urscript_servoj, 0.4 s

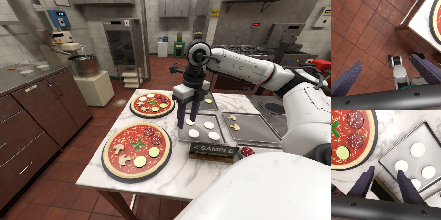R joints 91 74 -74 121 -80 104 50, 362 -332 115, 0 1 -100, -3 -100 -1, 59. L joints 137 49 -111 113 123 -93 60, 368 213 211, 0 0 -100, 0 -100 0, 128. Torso joints 363. Base. Head -37 38. Camera 139 -52 445, 63 -48 -61, -61 -80 0
servoj([1.5857, 1.2965, -1.2836, 2.1039, -1.4015, 1.8226, 0.8649]) # right
rq_move(137) # right
servoj([2.3931, 0.8547, -1.9397, 1.9781, 2.1551, -1.6279, 1.0396]) # left
rq_move(0) # left
set_torso([0.363])
set_base([0.000, 0.000, 0.0000])
set_head([-0.6511, 0.6596])

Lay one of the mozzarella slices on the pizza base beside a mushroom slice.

servoj([1.4696, 1.4600, -1.3282, 2.0944, -1.5051, 1.7008, 0.6724]) # right
